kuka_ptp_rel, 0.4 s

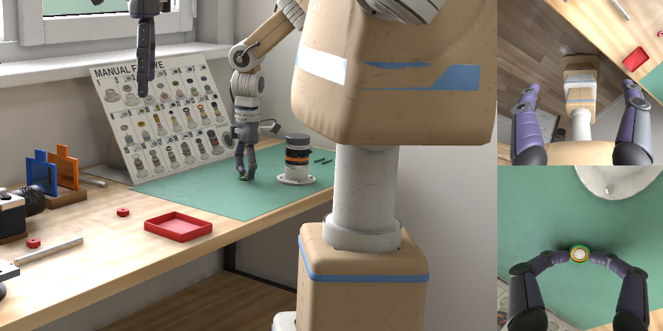R joints 0 76 -40 56 -48 9 -39, 155 -676 4, 0 0 -100, -24 97 0, 27, tips 0 -23 130, 0 21 130. L joints 124 -13 -104 78 -74 36 -87, 347 -13 351, 0 0 -100, 0 -100 0, 126, tips 0 75 146, 0 -74 147. Torso joints 574. Base. Camera 260 1179 546, -6 -96 -26, -100 5 3

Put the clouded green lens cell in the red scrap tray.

R: PTP_REL {A1 -2.52, A2 2.91, A3 1.25, A4 4.26, A5 0.25, A6 -0.11, A7 3.50}
R: GRIP(12.6)
L: PTP_REL {A1 0.00, A2 0.05, A3 0.03, A4 0.07, A5 0.00, A6 -0.03, A7 0.03}
